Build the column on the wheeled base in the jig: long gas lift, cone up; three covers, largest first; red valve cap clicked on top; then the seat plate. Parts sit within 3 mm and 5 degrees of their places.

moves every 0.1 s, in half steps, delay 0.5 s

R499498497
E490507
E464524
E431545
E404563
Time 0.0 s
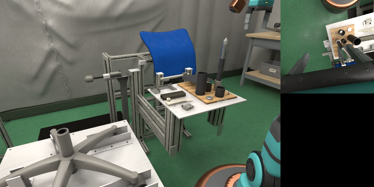C525 R647521481500600500406500465110

E395569
E408560
E439539
hold
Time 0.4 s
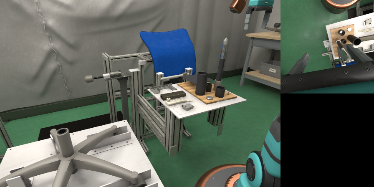C525 R647521481500600500406500465110

hold
hold
hold
hold
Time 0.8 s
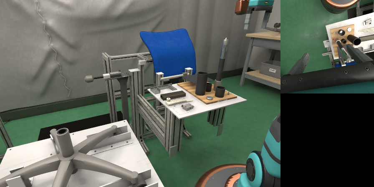C525 R647521481500600500406500465110

hold
R492502497506502500460
R485506499513506500460
R474512497523510502460
R466518499531512503480
R458524499537514502500
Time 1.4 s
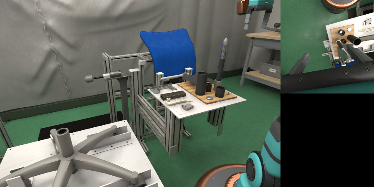C525 R647521481500600500406500465110

R454526498541516502500
R453526497543518504500
R453524498544518505500
R453524498545516508500
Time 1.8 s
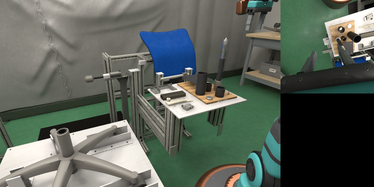C525 R644523481499599511405503470061

R453524499546516507500
R454526499545516507500
R453526502543516508500
R455532507543516510500
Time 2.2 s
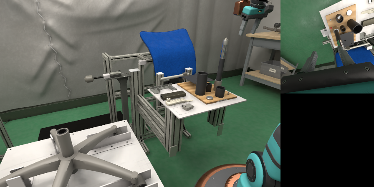C525 R636528481500594535402507481061

R457538515541516509500
R463548528538514510500
R469552541530510507500
R482548546518506506500
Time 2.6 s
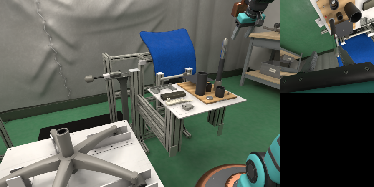C525 R628533481501582558400506493061

R491538540
R499520524
hold
hold
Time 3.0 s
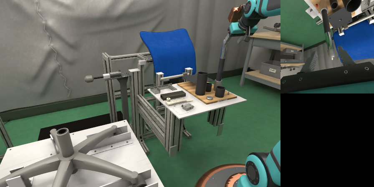C525 R621541486503567574400501502061

hold
hold
hold
hold
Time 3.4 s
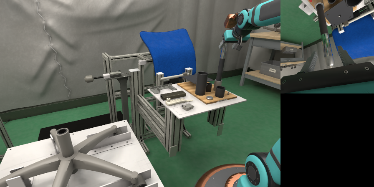C525 R620546491503564577400500503061

hold
R502496496
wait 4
R500508508
R501518520
R501526530
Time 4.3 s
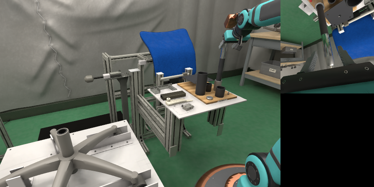C525 R620546491502564577400500503061

R503528534
R503526534
R503528534
R501524530
R501522526
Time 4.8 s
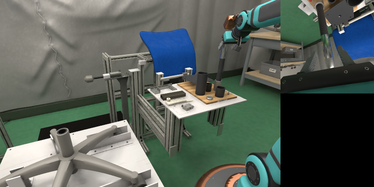C525 R620548494502564576400500503061

R501514518
hold
hold
hold
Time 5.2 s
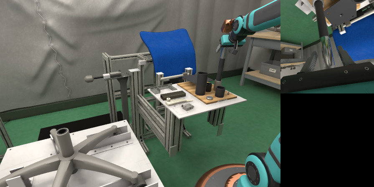C525 R620554500502564576400500503061

R500498498502500500460
R500498498500500500460
R500498498500500500460
R500496498500500500462
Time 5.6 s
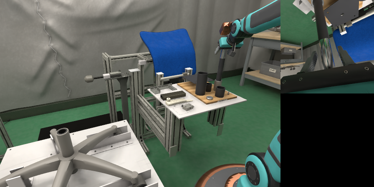C525 R620556503502564577400500503061

hold
hold
hold
hold
hold
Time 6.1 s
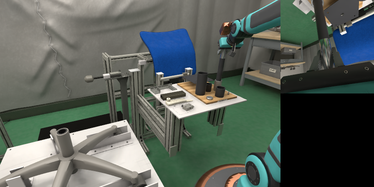C525 R620556503502564577400500503028

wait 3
R500480498
R500462498
R500436496
R500416494
R500402496
R500398498
R500398498
R500400498
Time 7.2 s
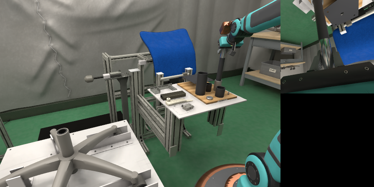C525 R620553503502564576400500503028

R500404498
R500412498
R500428498
R500446498
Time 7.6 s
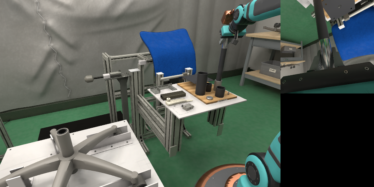C525 R620537502502565576400500503028

R500466498
hold
hold
hold
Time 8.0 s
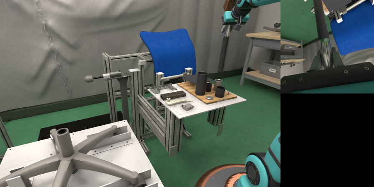C525 R620521503502565576400500503028

hold
B494493500
B483483500
B472471500
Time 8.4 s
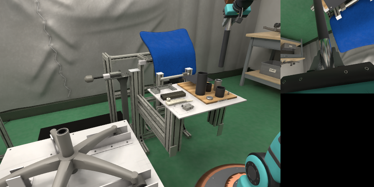C525 R620517503502564577400500503028

B466464501
B463461501
B465463500
R500496498 B472470500
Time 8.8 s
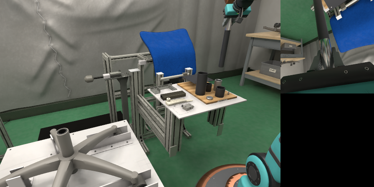C525 R623517501503564577400500503028

B483481500
hold
hold
hold
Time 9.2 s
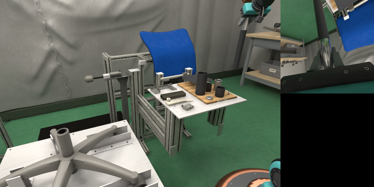C525 R644516493502564577400500503028

hold
hold
hold
hold
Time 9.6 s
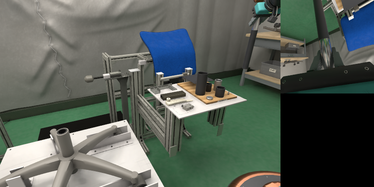C525 R649517490502564577400500503028

R482496489500496500500
R459498479500492500500
R427498468500486500500
R403500459500480500500
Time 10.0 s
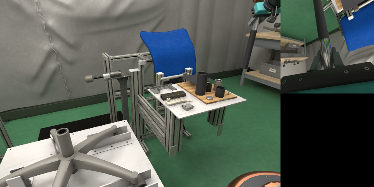C525 R649517490502564577400500503028

R384502451500476500500
R374504446500472500500
R370502443500470500500
R367504443500470500500
R367504443500468500500
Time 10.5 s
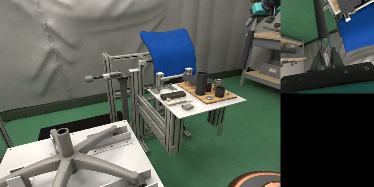C525 R641517487499564577400500498028

R367504443500468500500
R366504442500468500500
R367504442500468500500
R368504441500468500500
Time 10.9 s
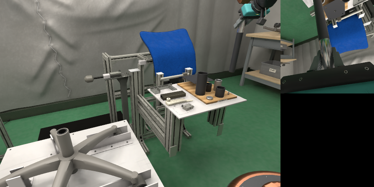C525 R620518479487564576402500482028

R369502441499468502500
R366502441499468502500
R366502441500468500500
R368504441500468500500
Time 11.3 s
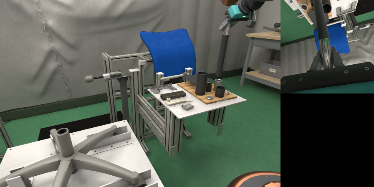C525 R596520469473564572406500465028

R369504441500470500500
R368504441500470500500
R369502440500470500500
R368504439500472500500
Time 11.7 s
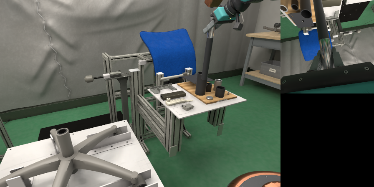C525 R573521459460564566414500448028

R370502441500472500500
R370502441500474500500
R369504442500474500500
R370504441501476502500
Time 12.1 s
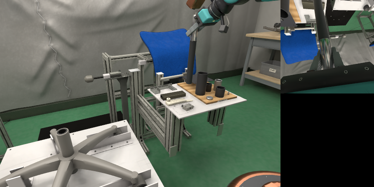C525 R550522450450564558425500434028

R371504442501476502500
R371504441500478500500
R371502441500478500500
R372502442500480500500
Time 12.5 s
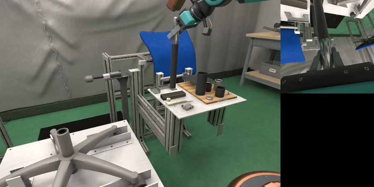C525 R527524440441564549436500423028

R373502441500480500500
R375502442498482501500
R374504442500482500500
R373502442501482502500
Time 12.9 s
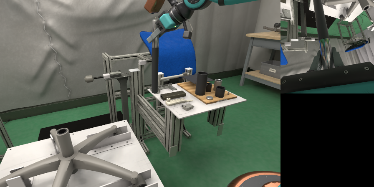C525 R505525430435564541447501415028

R372502443501484502500
R373502444501484502500
R373502443500486500500
R375502443500486500500
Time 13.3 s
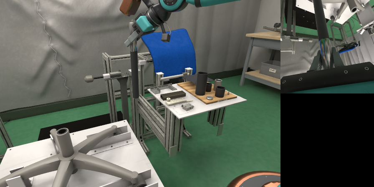C525 R482526420431564533457500410028

R375502442500486500500
R376504445501486502500
R374506445501488502500
R376514444501488502500
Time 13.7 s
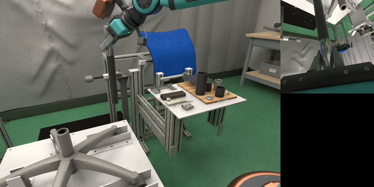C525 R460528410428564527465500406028

R382524447500490500500
R397538454500490500500
R419550464
R452552478
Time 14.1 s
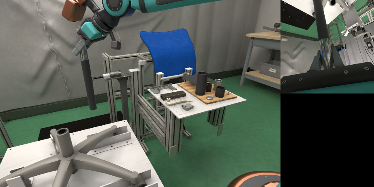C525 R437529401426564521473500404028

R479544488500498500500
R497526496500498500500
R502508500
hold
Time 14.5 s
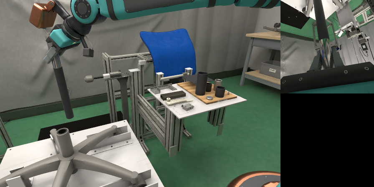C525 R417535392425564516479500402028

hold
R504496499
R504496499
R499502504
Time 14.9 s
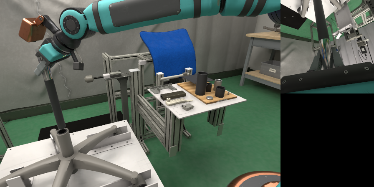C525 R412543390425564515480500402028

R493508507
R490512512498500500500
R490514510
R495514507
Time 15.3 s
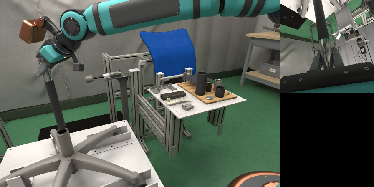C525 R412543390425564515480500402028

R498518502
R504526499
R504536497500500498500
R504556499
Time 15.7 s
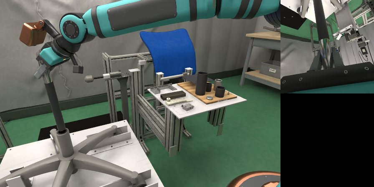C525 R410546392425564515480499402028

R502570498
R504584499
R504588499
R504592499
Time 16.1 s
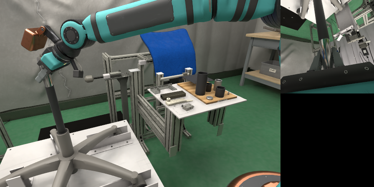C525 R410551393425564515480499402028

R504590499
R504590499
R506588499
R504586499
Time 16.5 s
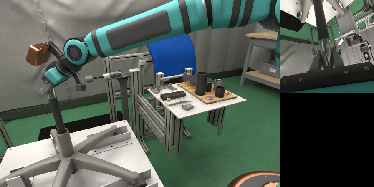C525 R410566393425564515480499402028

R504580499
R504562499
R504542499
R504528499
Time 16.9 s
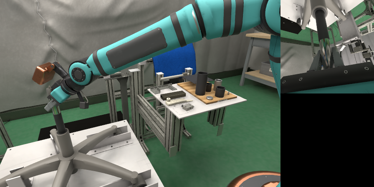C525 R410583393425565515480499402028

R504518499
R504508499
hold
hold
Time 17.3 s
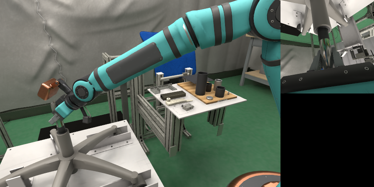C525 R410596393425565514480499402028

hold
R502494500500500500500
hold
hold
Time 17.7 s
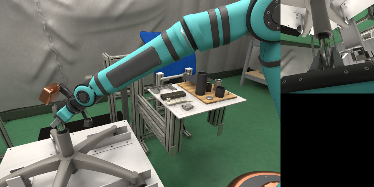C525 R410598393425564515480499402028

hold
hold
hold
hold
hold
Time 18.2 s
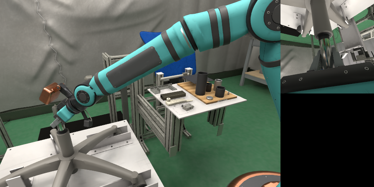C525 R410598393425565515480499402028

hold
hold
hold
hold
R502496500500500500531
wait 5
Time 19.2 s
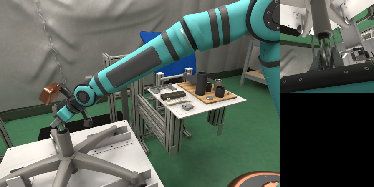C525 R410598393425565515480499402031

hold
hold
hold
R504496499
hold
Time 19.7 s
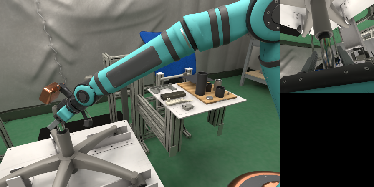C525 R410598393425565515480499402059

R504496499
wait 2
R518488496500500500525
R535476491
R559454488
R575442487
R589440498500502500500
R602450512500506500500
